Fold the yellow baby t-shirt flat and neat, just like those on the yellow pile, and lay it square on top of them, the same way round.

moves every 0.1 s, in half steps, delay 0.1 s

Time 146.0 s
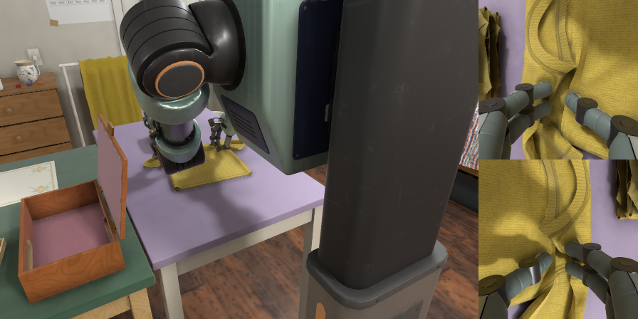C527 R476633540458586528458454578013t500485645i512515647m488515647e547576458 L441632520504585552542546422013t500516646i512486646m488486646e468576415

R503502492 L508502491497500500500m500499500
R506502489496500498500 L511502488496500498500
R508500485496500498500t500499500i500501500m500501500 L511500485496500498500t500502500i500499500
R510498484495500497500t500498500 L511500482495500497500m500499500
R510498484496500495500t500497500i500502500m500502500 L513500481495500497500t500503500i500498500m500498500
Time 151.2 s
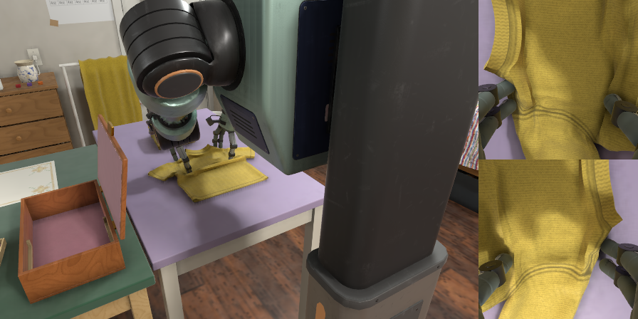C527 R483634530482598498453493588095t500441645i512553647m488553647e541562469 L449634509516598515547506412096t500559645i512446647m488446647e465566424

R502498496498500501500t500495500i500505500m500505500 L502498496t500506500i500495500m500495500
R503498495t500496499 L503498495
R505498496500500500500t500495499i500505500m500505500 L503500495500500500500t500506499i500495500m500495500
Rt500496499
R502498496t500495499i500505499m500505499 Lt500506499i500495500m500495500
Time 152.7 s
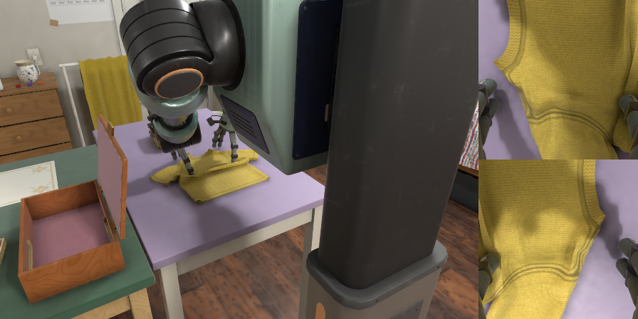C527 R484634529483598496453495588126t500426645i512572646m488573646e542564468 L450634507517598514547505412126t500575645i512427647m488427647e466567424

Lt500496501
Lt500497501
Lt500498501
R502496499 L500496500
R502482499 L502482499
R502466496 L503466497
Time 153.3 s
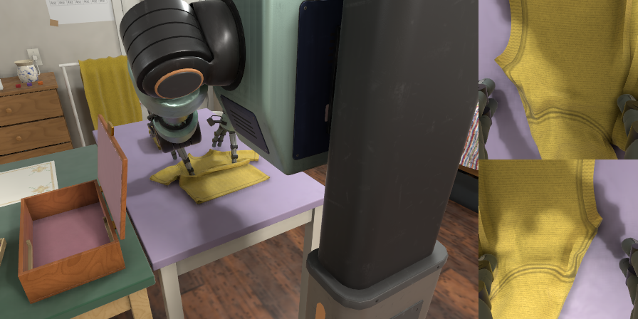C527 R484634529483598496453495588126t500425646i512574646m488574646e542564468 L450633507517598513547504412126t500573647i512426647m488426647e466567423

R502458493 L503458495t500501500
R505458493t500501500i500499500m500498500 L502460493t500502499m500501500
R505474493t500505502i500496502m500496502 L502476493t500498500i500503501m500504501
R506492492t500503500i500497500m500496500 L503492492t500499499i500503500m500503500
R506498489498500501500t500505502i500495502m500495502 L502498490t500494502i500506502m500505502
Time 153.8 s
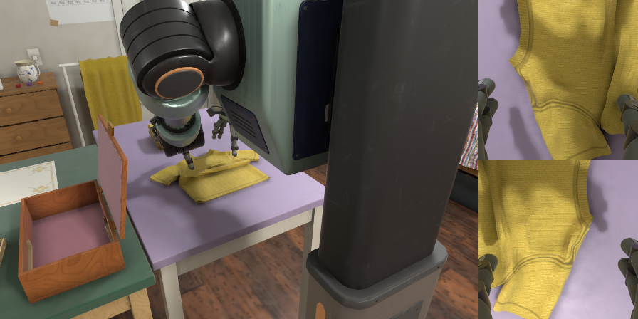C527 R485625528482598496453495588126t500427646i512572647m488572647e542567465 L450625506516598514547505412126t500572647i512427647m488428647e468569422

R508498488t500512504i500490503m500490503 L502498487502500499500t500500498i500502499m500501499
R511498488t500502500i500499500m500499500 L503498485t500497501i500502501m500503501
R511498488501500502500t500505501i500496501m500495501 L504498483t500489502i500508502m500509502
R511498485500500503500t500494497i500503498m500503498 L503498482502500499500t500498499i500501499m500501499
R511498485t500502497i500500498m500500498 L503498482t500494501i500505501m500504501
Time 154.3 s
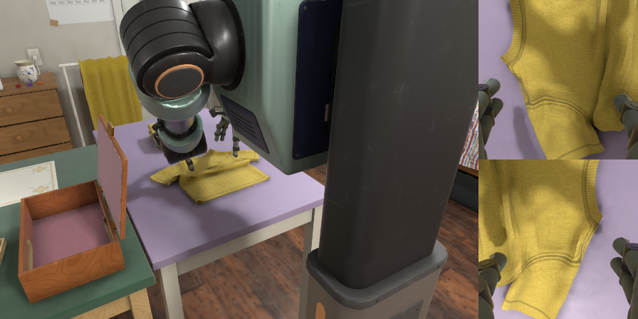C527 R487625525481598496453495588114t500434648i512566648m488565648e544571462 L451626503517597515547505412113t500564648i512434649m488435649e469573419

R513500484t500499497i500500498m500500498 L503500482t500504497i500497498m500497498
R513498484500498503500t500506499i500495499m500494499 L503500482502500499500t500500499i500501499m500501499
R514498483m500496500 L504498480t500500498
R515498484t500508500i500492500m500492500 L503498479500500497500t500497499i500506499m500506499
R514500483498500501500t500508500i500495500m500495500 L503498479t500496499i500503499m500503499
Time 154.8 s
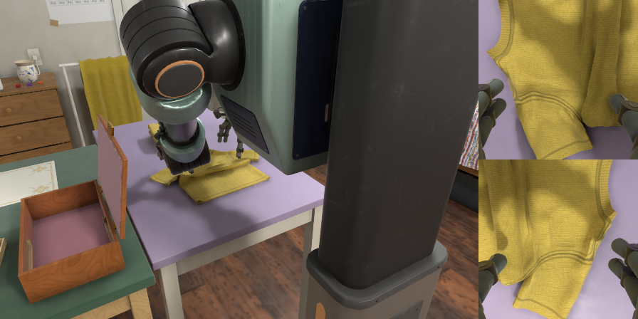C527 R490626522479598495452494588107t500437646i512562647m488561647e547576458 L452626498518597516547506412111t500564646i512436647m488436647e471577414

R514500483t500508500i500492500m500492500 L503498479502500499500t500497500i500507500m500507500
R514498485500500503500t500507500i500495500m500496500 L503500479t500498500m500504500
R514498483t500506500i500492500m500492500 L505500478502500499500t500494500i500505500m500505500
R514498483500500503500t500506500i500495500m500495500 L504498480t500491500i500504500m500504500
R514500483t500506500i500492500m500492500 L503498479502500499500t500490500i500504500m500504500
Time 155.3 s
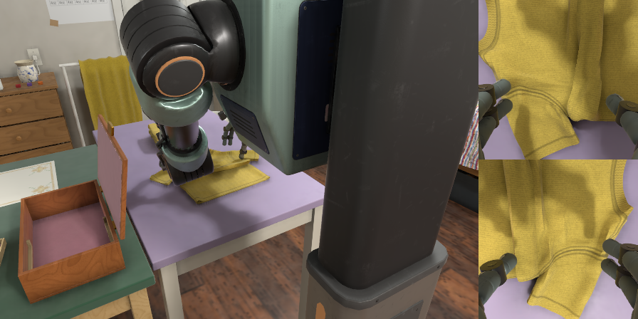C527 R494626517478597495452494588087t500448646i512552647m488552647e550580453 L452626493520596517548506412097t500558645i512444647m488444647e473581410

R513500484498500501500t500506500i500495500m500495500 L503500479i500505500m500505500
R513498484498500501500t500506500i500495500m500495500 L503500479500500497500t500494500m500505500
R514498485t500506500i500495500m500495500 L503498482i500504500m500505500
R512500487500500503500t500506500i500495500m500495500 L503498485502500499500i500505500m500505500
R511498488t500506500i500495500m500495500 L503498485t500501500i500505500m500505500
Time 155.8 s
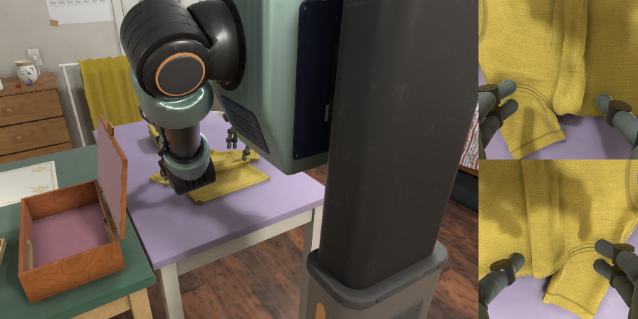C527 R497626513476597494453494588071t500457646i512545647m488544647e552584449 L453626488521596518548506412081t500548645i512449647m488450647e474584406

R510500487t500503500i500495500m500495500 L503500485t500501500i500505500m500505500
R508498488t500504500i500495500m500495500 L504500486502500499500t500499500i500505500m500505500
R508498488498500501500t500505500i500495500m500495500 L502498487t500497500i500505500m500505500
R508498491i500495500m500495500 L502498487i500505500m500505500
R508500493t500502500i500498500m500498500 L502500490t500497500i500504500
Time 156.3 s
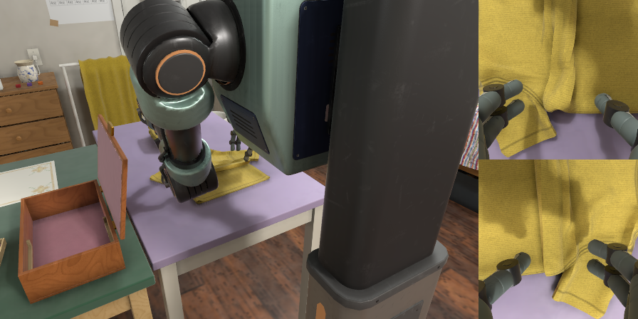C527 R499626510474596493453494588057t500463646i512538647m488538647e554586447 L453626484522596519548506412073t500547645i512456647m488457647e475586403

R505504496t500509498i500493499m500493499 L502506496t500497500
R502512496t500500499i500498500m500498500 L500512497t500496500
R500518497t500499500i500498500 L500518497t500495500i500504500m500505500
R502522499 L502520499t500498500i500501500m500501500
R502522499 L502522499t500499500m500499500
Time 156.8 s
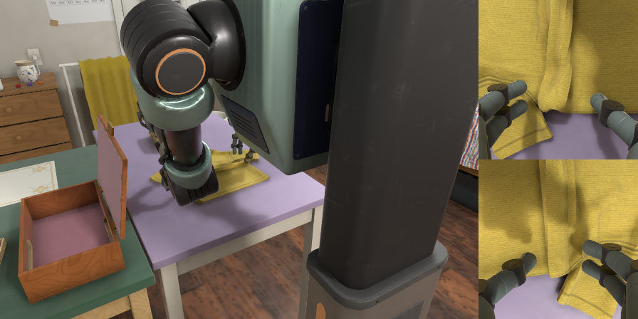C527 R500629510474596493453494588050t500466645i512534646m488533647e555586446 L454630484522596519548506412064t500542645i512461647m488461647e475587402

R502522499 L502522499i500499500m500498500
R502518499 L500518497
R500514497 L500514497
R500506497 L502508499
hold
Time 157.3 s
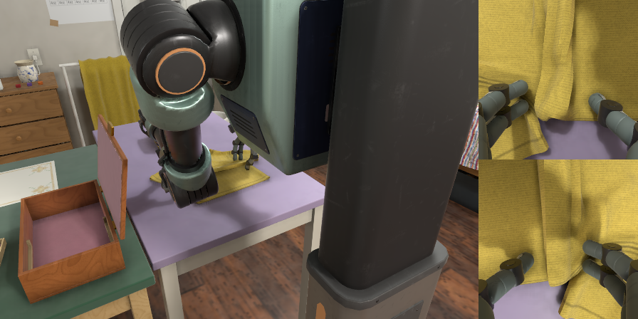C527 R500634510474596493453494588051t500465645i512534646m488534647e556587446 L454634484522596519548506412064t500541645i512460647m488460647e475587401

R500502500
hold
Rt500497500i500503500m500503500 Lt500503501i500497500m500498500
Rt500496500 L500504497502500499500
Rt500494500i500504500m500504500 Lt500505501i500496500m500496500
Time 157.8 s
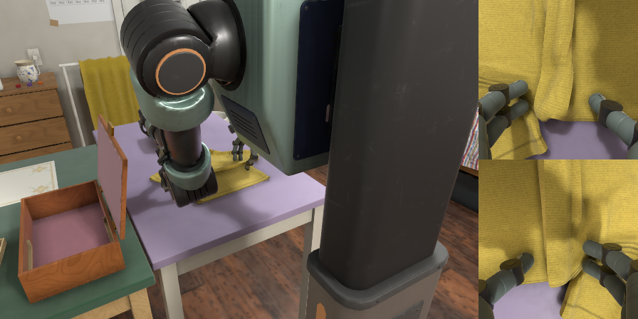C527 R500634510474596493453494588052t500465645i512534646m488535647e556586446 L454634484523596519548506412065t500542645i512459647m488460647e474587401

Rt500493500i500504500m500504500 L502504499t500506500i500497500
Rt500492500i500504500m500504500 Lt500507500i500497500m500496500
R502500496500500500500t500491500i500504500m500504500 Lt500509500i500497500m500496500
Rt500491501i500504500m500504500 Lt500509500i500496500m500496500
Rt500491500i500505500m500505500 L502504496498500501500t500509500i500496500m500496500
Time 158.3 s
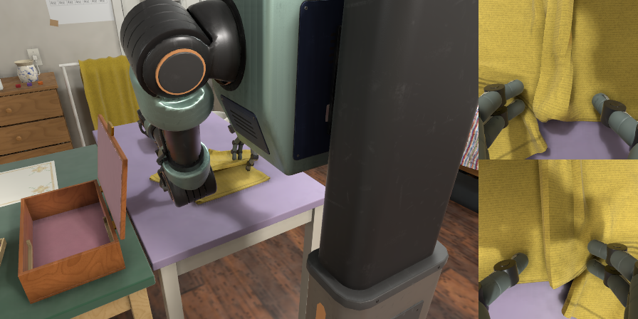C527 R500634510475596493453494588066t500457645i512540646m488539647e556587446 L454634484523595519548506412075t500547646i512455647m488455647e474587401

R500500497497500500500t500492500i500505500m500505500 Lt500509500i500495500m500496500
Rt500492500i500505500m500505500 Lt500507499m500496500
Rt500493500i500505500m500506500 Lt500507499i500496500m500496500
Rt500494500i500504500m500506500 Li500497500m500496500
R502500496t500495500i500505500m500508500 Lt500505500i500496500m500495500
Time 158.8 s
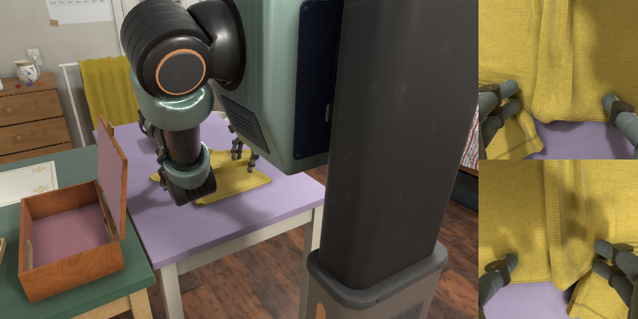C527 R500635510475596491453495588083t500446645i512546647m488546647e556586447 L454635484523596518548505412090t500557645i512449647m488450647e474587402

Rt500496500i500504500m500508500 Lm500495500
Rt500497500i500504500m500507500 Lt500504500i500496500m500494500
Rt500496500i500504500m500504500 L500502497500500500500
Rt500496500i500505500 Lt500503500i500496500
Rt500495500i500505500m500502500 Lt500503500i500496500m500498500
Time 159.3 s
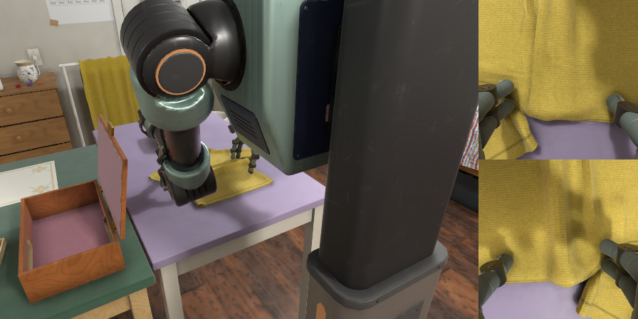C527 R500635510475596491453495588095t500442645i512552647m488555647e556586446 L454635484524596517548504412100t500561645i512445647m488443647e474587402

R500500497500500500500t500495499i500505500m500503500 Lt500504500i500495500m500496500
Rt500495499i500504500m500504500
Rt500496499i500504500m500504500 Lt500504500i500496500m500494500
R502500499500500500500t500495499i500504500m500504500 L502500499500500500500t500504500m500495499
Ri500504500m500504500 Lt500505500i500496500m500493499
